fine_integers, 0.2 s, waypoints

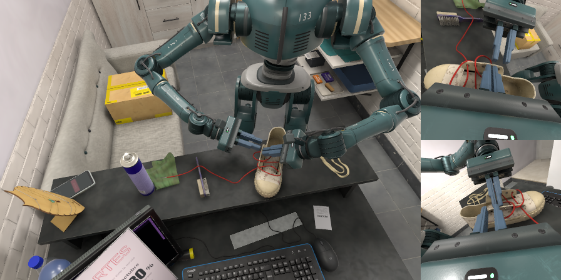R 427 -44 90, 11 96 -24, 98 -15 -15, 14. L 447 -10 79, -21 -78 -59, -98 14 16, 2. Base. Camera 951 -30 785, -59 -19 -79, -20 98 -9
42737,-4378,9032,-15570,-11822,-10526,1417,44715,-1015,7938,15580,-16616,6053,205,0,0,0

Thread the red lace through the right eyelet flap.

41643,-3138,9731,-15553,-11831,-10524,1418,44723,-996,7933,15581,-16617,6061,22,0,2,0
